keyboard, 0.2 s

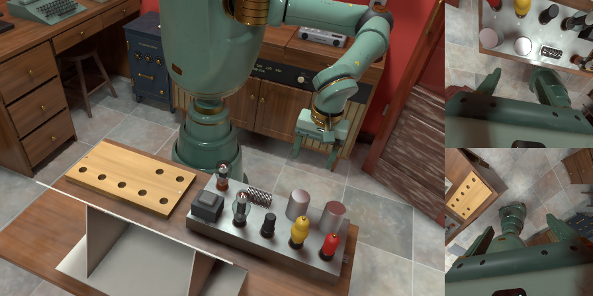R -433 305 1073, 0 100 0, -65 0 76, 110. L 255 576 636, 0 100 0, -92 0 39, 72. Base. Camera 768, 4 66 75, 100 -6 0

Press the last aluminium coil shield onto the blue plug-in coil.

esc
